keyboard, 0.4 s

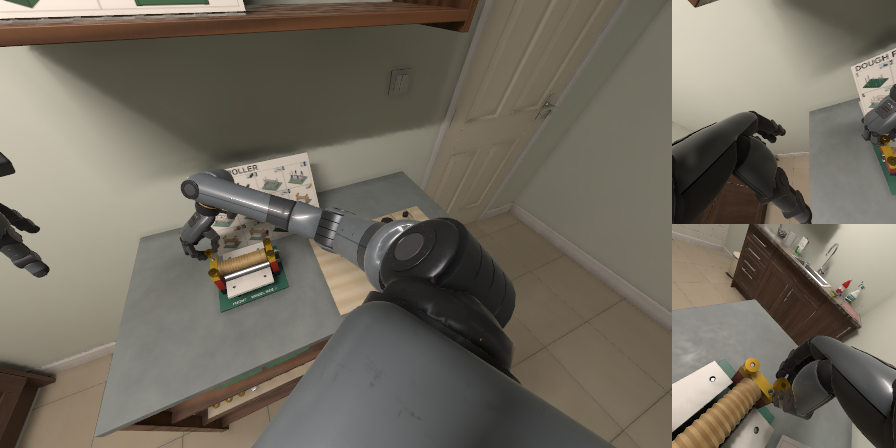R -382 554 403, 1 100 0, -79 1 -62, 15, tips 17 32 123, 25 64 125, 6 63 124, -13 42 57. L -476 281 210, 0 100 0, 80 0 -61, 96, tips 17 13 122, 29 -106 123, 6 -107 125, -18 -107 121. Base. Head -53 47. Camera 711, 0 73 68, 100 0 0

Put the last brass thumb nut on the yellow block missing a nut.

R> a1 f2 x15
